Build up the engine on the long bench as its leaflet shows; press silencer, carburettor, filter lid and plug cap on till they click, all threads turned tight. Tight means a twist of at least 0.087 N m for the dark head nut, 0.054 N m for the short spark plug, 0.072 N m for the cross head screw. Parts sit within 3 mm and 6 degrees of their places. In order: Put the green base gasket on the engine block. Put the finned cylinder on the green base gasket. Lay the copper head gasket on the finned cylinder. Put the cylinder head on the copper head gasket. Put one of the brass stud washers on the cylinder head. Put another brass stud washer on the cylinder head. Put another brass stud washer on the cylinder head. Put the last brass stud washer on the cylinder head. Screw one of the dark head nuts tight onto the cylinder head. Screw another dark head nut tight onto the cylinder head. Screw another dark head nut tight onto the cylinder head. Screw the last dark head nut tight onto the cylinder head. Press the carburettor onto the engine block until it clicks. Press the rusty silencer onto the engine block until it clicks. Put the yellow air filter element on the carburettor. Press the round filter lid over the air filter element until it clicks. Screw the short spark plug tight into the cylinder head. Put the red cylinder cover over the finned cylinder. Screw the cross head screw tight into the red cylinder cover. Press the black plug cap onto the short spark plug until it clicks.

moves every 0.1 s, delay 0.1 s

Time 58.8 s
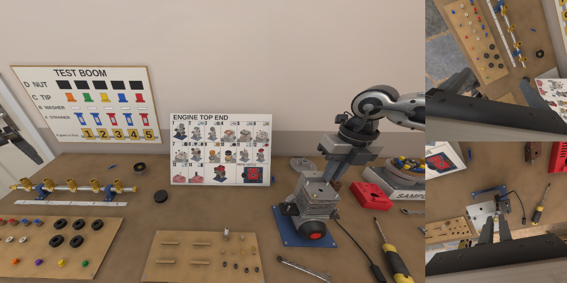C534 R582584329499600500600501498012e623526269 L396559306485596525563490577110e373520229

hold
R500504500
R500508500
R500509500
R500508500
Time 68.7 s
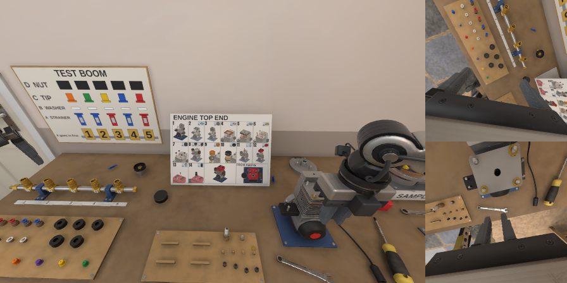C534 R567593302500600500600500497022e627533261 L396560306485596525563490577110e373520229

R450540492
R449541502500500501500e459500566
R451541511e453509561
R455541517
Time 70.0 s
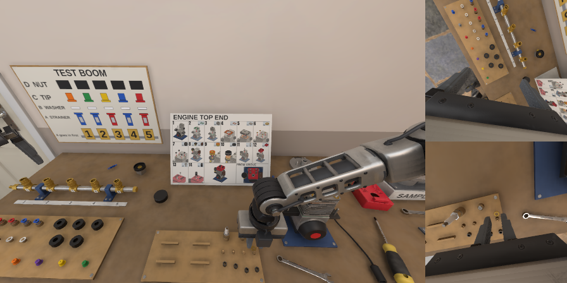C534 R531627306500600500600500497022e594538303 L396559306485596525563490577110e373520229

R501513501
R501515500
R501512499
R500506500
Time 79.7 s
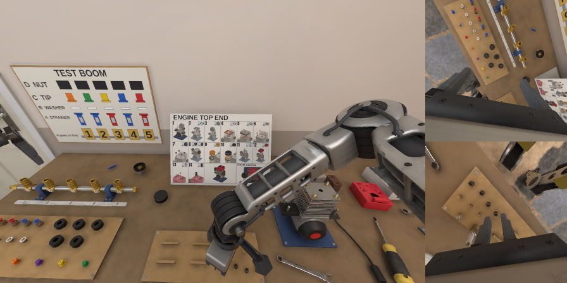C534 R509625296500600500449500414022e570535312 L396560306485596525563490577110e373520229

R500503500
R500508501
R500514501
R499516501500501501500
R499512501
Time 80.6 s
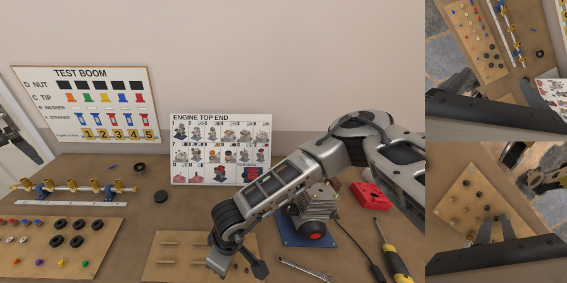C534 R509632296500600500448500414022e568539313 L396560306485596525563490577110e373520229

R500500500500500500478
hold
hold
hold
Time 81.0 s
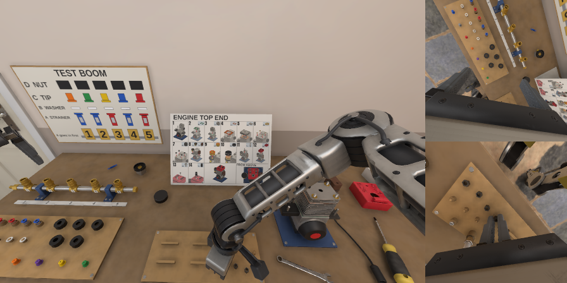C534 R509632296500600500448500414009e568540313 L396560306485596525563490577110e373520229

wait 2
R501495500
R502489500
R507478503500501500500
R515469506500502500500
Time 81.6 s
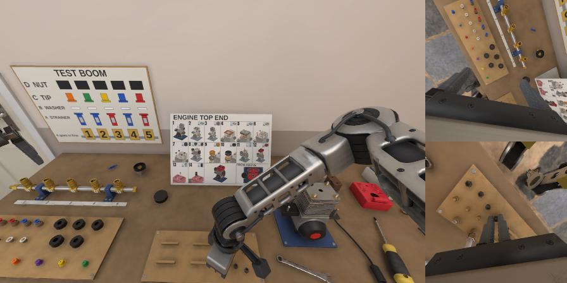C534 R510629296500600500448500414009e569538312 L396560306485596525563490577110e373520229

R525463510500505500500
R534461513500508500500
R539462515499510500500
R540464516499512499500e546477472
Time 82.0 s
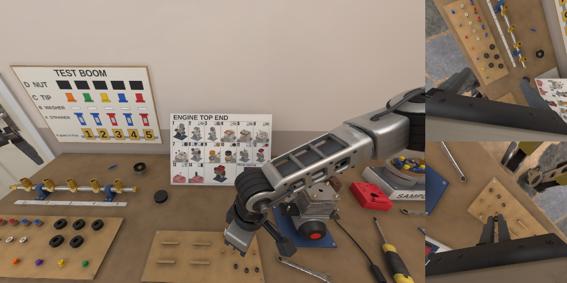C534 R522613301499600500441500419009e584527308 L396560306485596525563490577110e373520229

R541465516500513499500e543481468
R542466516500513499500
R544468517500513499500
R544469518500513499500
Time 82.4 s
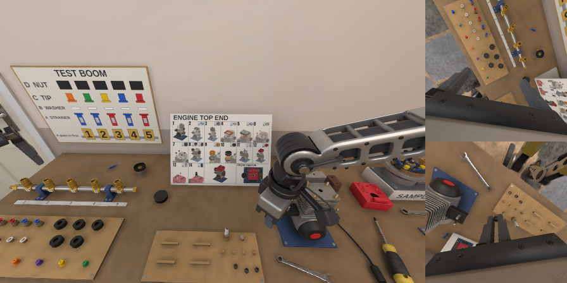C534 R539598308499600500426499432009e604520293 L396560306485596525563490577110e373520229

R545470518500512499500
R545473518500510499500
R543479517500507499500
R537486515500505499500
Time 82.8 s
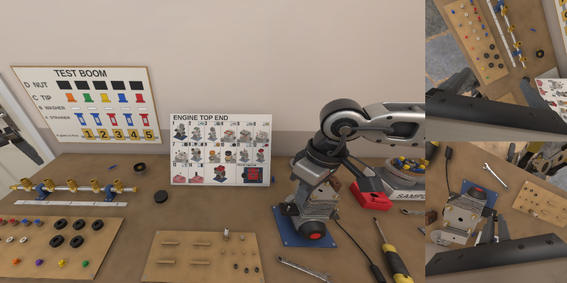C534 R559585315499600500416499445009e618522277 L396560306485596525563490577110e373520229

R525495511
R514502507
R506504503
hold
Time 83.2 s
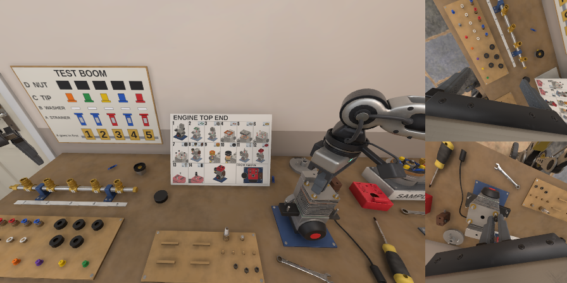C534 R568583319500600500415500448009e622525271 L396560306485596525563490577110e373520229

hold
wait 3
R499500501
hold
hold
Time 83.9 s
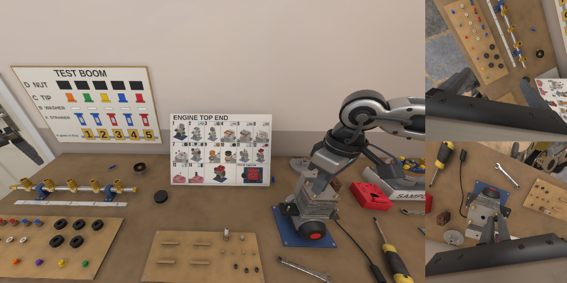C534 R568584319500600500415500448009e622525271 L396560306485596525563490577110e373520229

hold
R500503499
R500506499499500500500
R500508500
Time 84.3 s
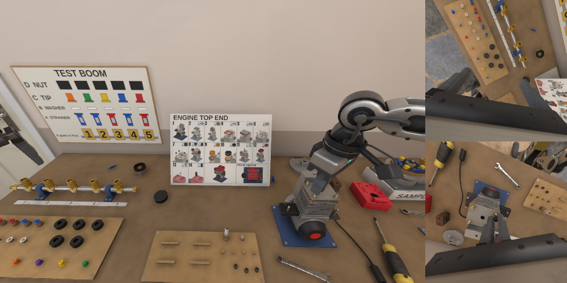C534 R568585319500600500415500448009e622525271 L396560306485596525563490577110e373520229

R500508500
R500507500
R500505500
hold
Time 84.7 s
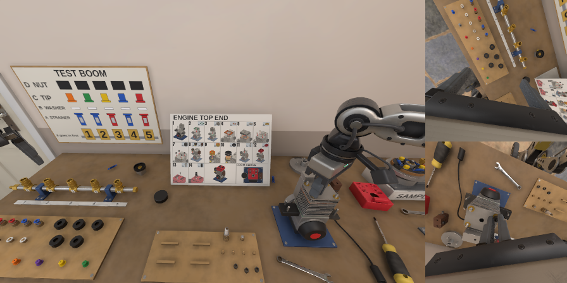C534 R568588319500600500415500448009e622526272 L396560306485596525563490577110e373520229

R500501499
hold
hold
R500501499500524500500e500496499
R500501499500548500500
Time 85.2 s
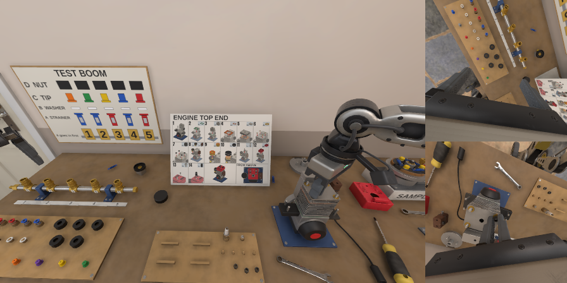C534 R568588319500600500413500451009e622526272 L396560306485596525563490577110e373520229

R500501499500558501500
R500501499500559501500
R500501499499559501500
R500501499499559501500
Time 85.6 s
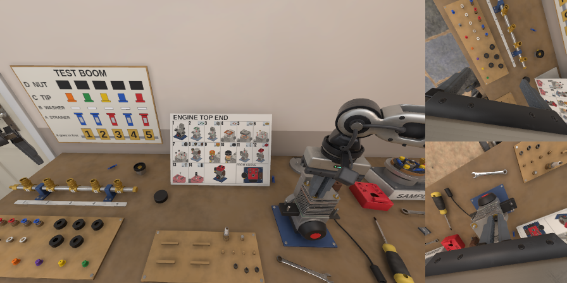C534 R568588319500600500406500533009e622525271 L396560306485596525563490577110e373520229

R500501499500559500500
R500501499500558500500
R500501499500558501500
R500500499500558501500e500499499
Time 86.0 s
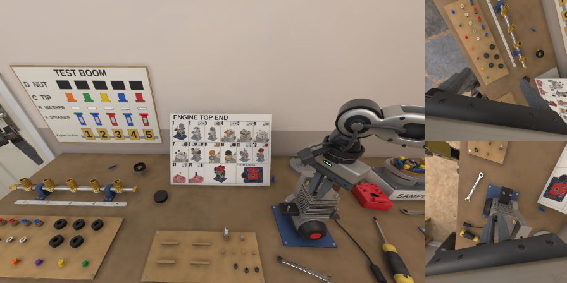C534 R568588319500600500465500594009e622526271 L396560306485596525563490577110e373520229

R500500499500558500500
R499500499500558500500
R499500500500558501500
R499500500500558501500e500499500
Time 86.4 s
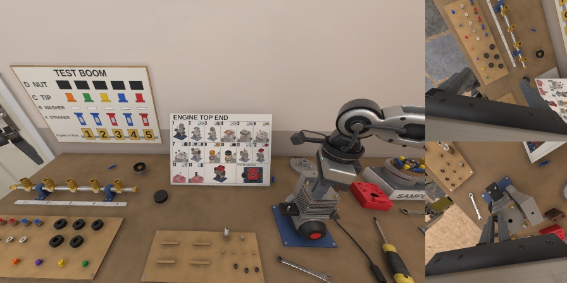C534 R568588319500600500549500587009e622526271 L396560306485596525563490577110e373520229

R500500500500559500500
R500500500500559500500
R500500500500558500500e499499501
R500500500500558500500
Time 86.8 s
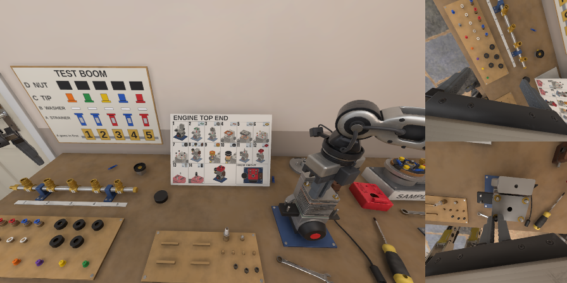C534 R568588319500600500598500518009e622527271 L396560306485596525563490577110e373520229

R500500500500558500500
R500500500500558500500e499498501
R500500500500558500500
R500500500500558500500
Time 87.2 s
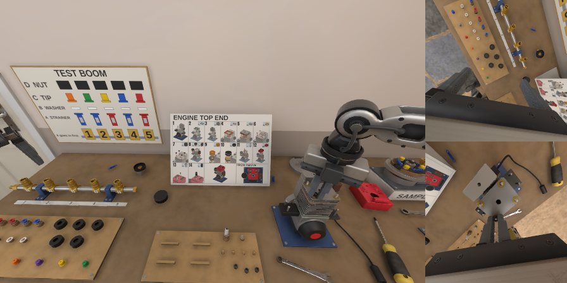C534 R568588319500600500578500437009e622526271 L396560306485596525563490577110e373520229

R500500500500558500500e500498500
R500500500500558500500
R500500500500558500500
R500500500500554500500
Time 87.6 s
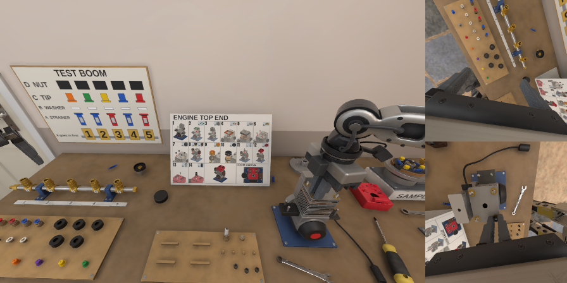C534 R568588319500600500502500400009e622525272 L396560306485596525563490577110e373520229

R500500500500534500500
R500500499500513500500e500497499
hold
hold
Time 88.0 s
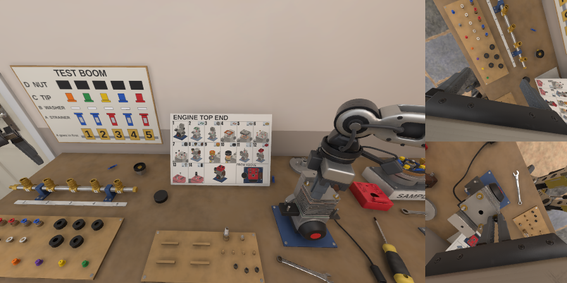C534 R568588319500600500461500408009e622525272 L396560306485596525563490577110e373520229

R500500499500476500510
R500500499500451500508
R500500499500442500500
R500500500500442500500e500500500
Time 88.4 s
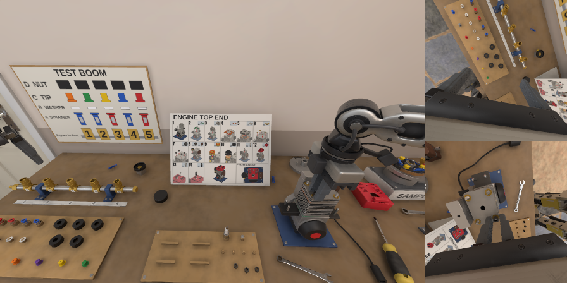C534 R568588319500600500506500400017e622525272 L396559306485596525563490577110e373520229

R500500500500442500500
R500500500500441500500
R501500500500441500500e500498499
R501500500500442500500
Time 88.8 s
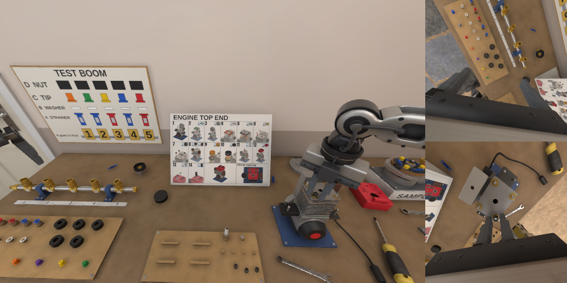C534 R568588319500600500581500441017e622526272 L396560306485596525563490577110e373520229

R500499500501442500500
R500500500500442500500
R501501500500442500500
R500500501500442500500
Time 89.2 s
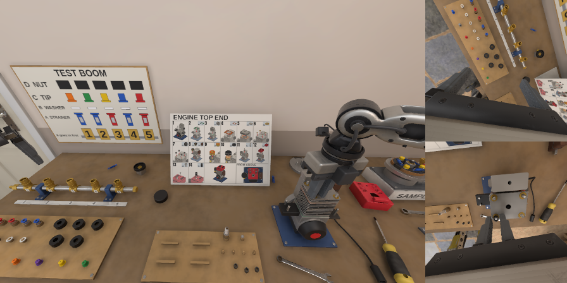C534 R568588319500600500597500523017e622526271 L396559306485596525563490577110e373520229

R500500500500441500500e500499500
R500500500500441500500
R500500501501442500500
R500500501501442500500e500498499
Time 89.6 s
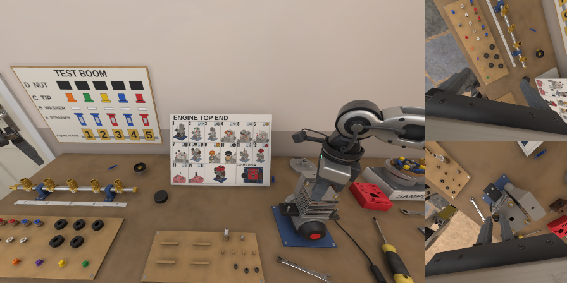C534 R568588319500600500544500590017e622527271 L396560306485596525563490577110e373520229

R500500500500442500500
R500499500500442499500
R500500500500442499500
R500500500500441500500
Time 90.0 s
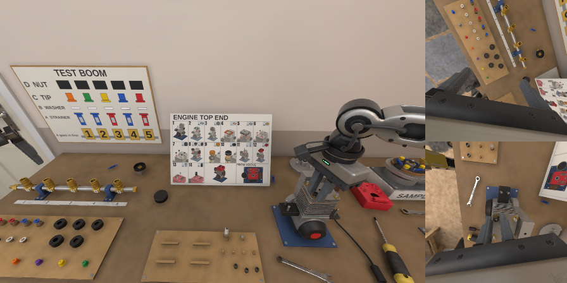C534 R568588319500600500460500592017e622526271 L396560306485596525563490577110e373520229

R500500500500441500500
R500500500500442500500e499499501
R500500500500442500500
R499500500500446500500
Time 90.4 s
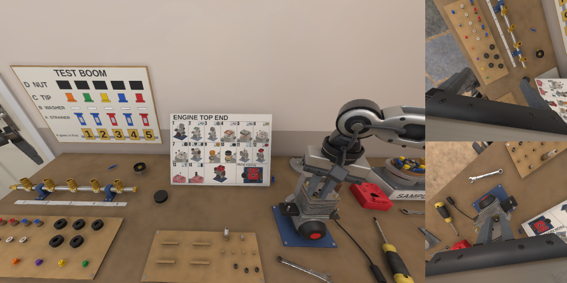C534 R568588319499600500404499528017e622527271 L396560306485596525563490577110e373520229

R500501500500466499500
R500500501500491499483
R500500500500522500500e499496500
R500500500500546501500
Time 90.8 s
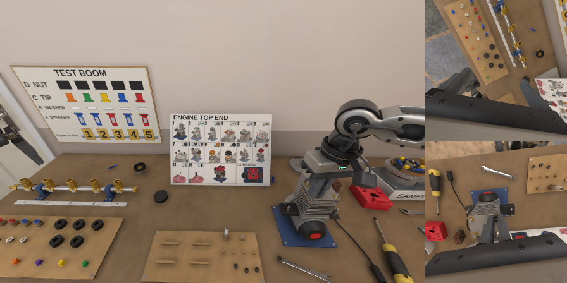C534 R568588319500600500400500493009e622527272 L396560306485596525563490577110e373520229

R500500500500557501500
R500500500500559500500
R500500500500558500500
R500500499500558500500e500499500
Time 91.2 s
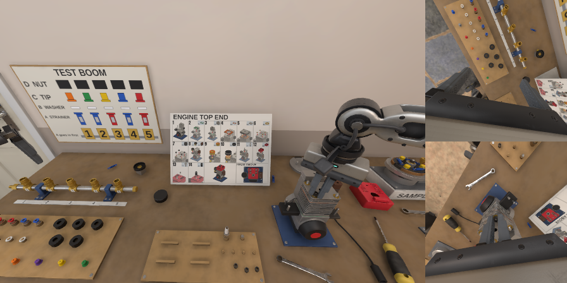C534 R568588319500600500428500570009e622526271 L396559306485596525563490577110e373520229

R500500499500558500500
R500500499500558501500
R500500499500558501500e500499499
R500500499500558500500
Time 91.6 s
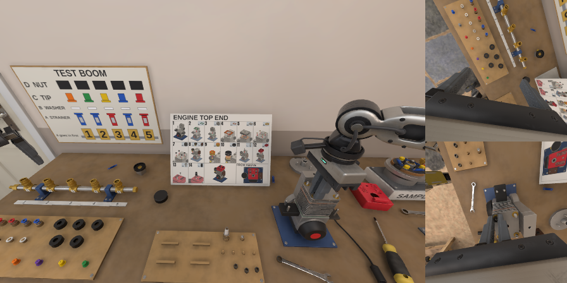C534 R568588319499600500507500600009e622527271 L396560306485596525563490577110e373520229

R500500499500559500500
R500500499500559500500
R500500499499558500500e500497500
R500500499499558501500
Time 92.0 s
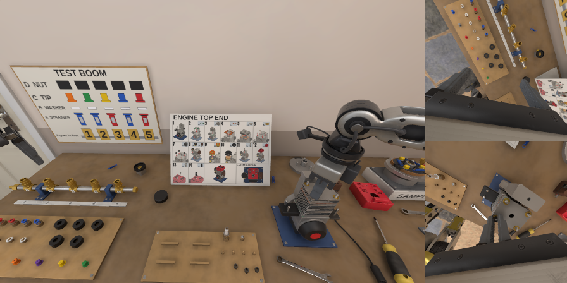C534 R568588319500600501581500559009e622527271 L396560306485596525563490577110e373520229

R500500499500558500500
R500500499500558500500
R500500499500558500500e499497501
R500500499500559500500
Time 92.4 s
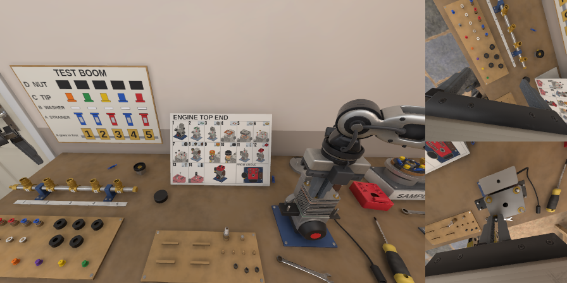C534 R568588319500600500597500476009e622526271 L396559306485596525563490577110e373520229

R500500499500559500500
R500500499499558501500
R500500499499558501500e499497500
R500500499500558500500
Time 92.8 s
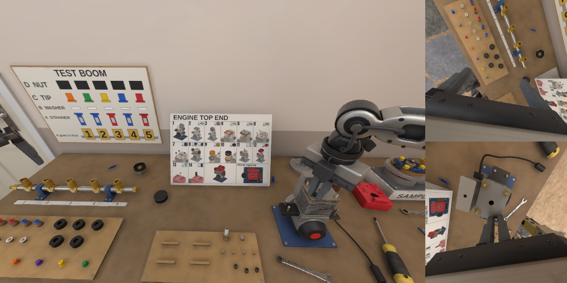C534 R568588319500600500544500410009e622526271 L396560306485596525563490577110e373520229

R500500499500558500500
R500500499499554500500
R500500499499534500500
R500500499500513500500
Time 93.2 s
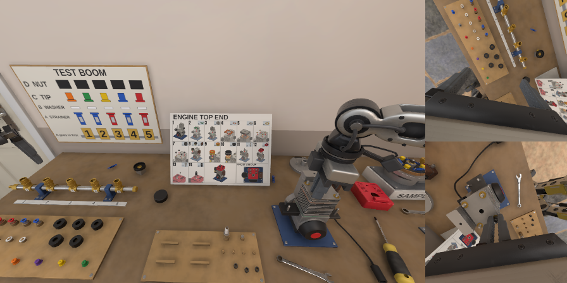C534 R568588319500600500466500406009e622525271 L396559306485596525563490577110e373520229

hold
hold
R500500499499475500510
R500499499499450500508e500498500
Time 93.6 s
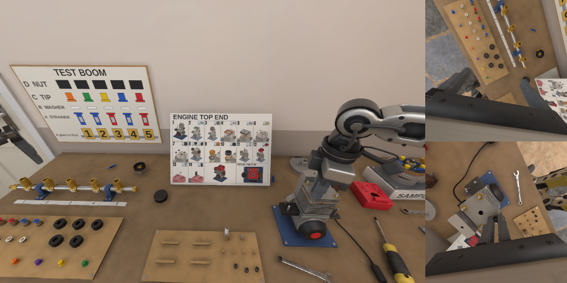C534 R568588319500600500465500406009e622525271 L396559306485596525563490577110e373520229

R500499500500441500500
R500500500500441500500
R500501500500442500500
R500500500500442500500e501500499
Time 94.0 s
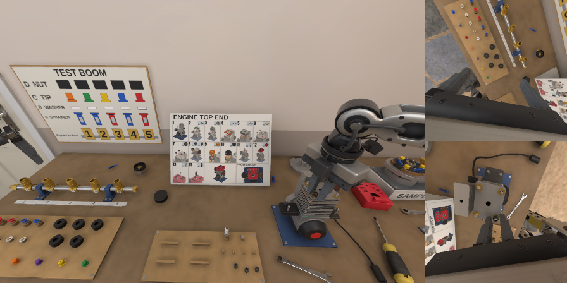C534 R568588319500600499549499413017e622525272 L396559306485596525563490577110e373520229

R500499500500442500500
R500500500500441500500
R501500500500441500500e500498499
R501500500500442500500
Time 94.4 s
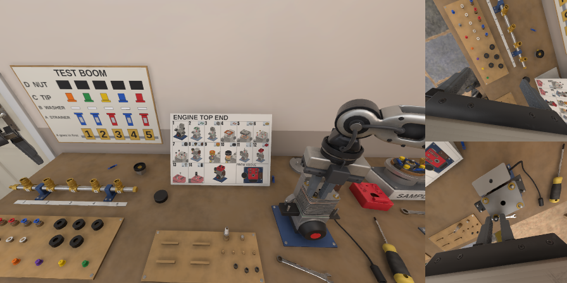C534 R568588319500600499598500481017e622526272 L396560306485596525563490577110e373520229

R500500500501442500500
R500500500500441500500
R500500500500441500500
R500500501500442500500e500499500
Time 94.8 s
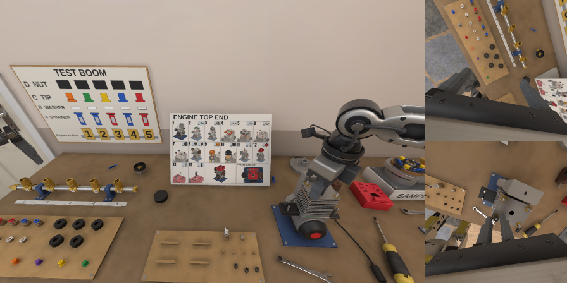C534 R568588319500600500577500564017e622526271 L396559306485596525563490577110e373520229

R500500500500442500500
R500500501500441500500
R500500500500441500500
R500500500500442500500e500499500
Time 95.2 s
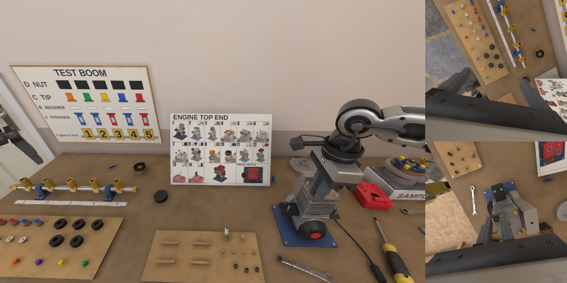C534 R568588319500600500501500600017e622526271 L396559306485596525563490577110e373520229

R500500500500442500500
R500500501500442500500
R500500500500441500500
R500500500500441500500e500499500
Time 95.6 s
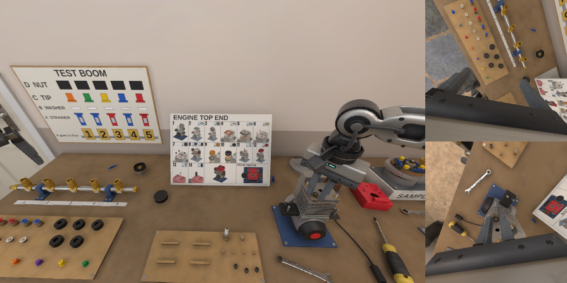C534 R568588319499600500424500565017e622527271 L396560306485596525563490577110e373520229

R500500500500442500500
R499500500500446500500
R500500500500466500500
R500500500501491500483
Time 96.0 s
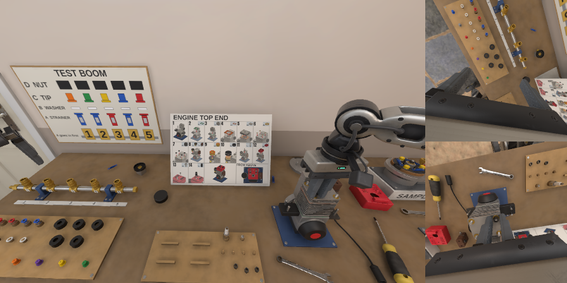C534 R568588319499600499401499490017e622527272 L396560306485596525563490577110e373520229

R500500500500522500500e500496499
R500500500500546500500
R500500500500557500500
R500500500500559500500
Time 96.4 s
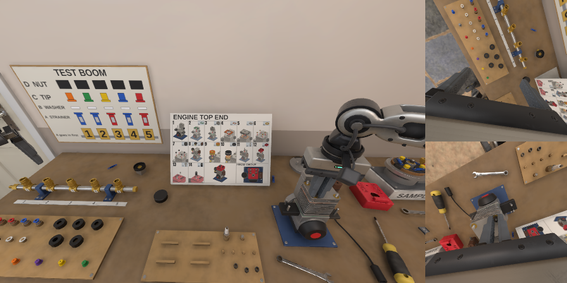C534 R568588319500600500405500530009e622526271 L396559306485596525563490577110e373520229

R500500500500559500500
R500500500500558501500e500497499
R501500500500558501500
R501500500500558500500
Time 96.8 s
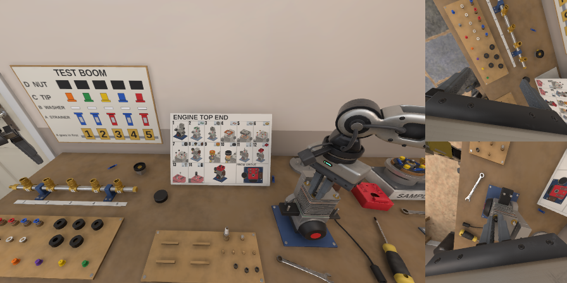C534 R568588319499600500462500593009e622526271 L396559306485596525563490577110e373520229

R501500499500559500500
R501500499500559500500
R501500499500558500500e500497499
R501500499499558500500
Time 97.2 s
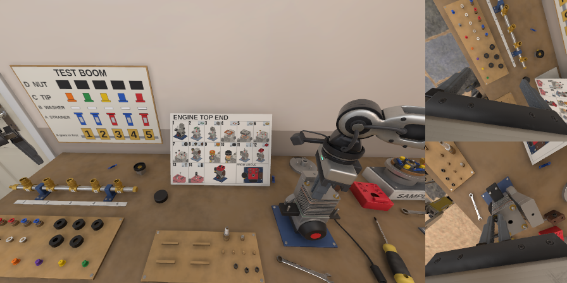C534 R568588319499600501547500588009e622526271 L396559306485596525563490577110e373520229

R500500499499559500500
R500500499499559500500
R500500499500558500500
R500500499500558500500e500498500
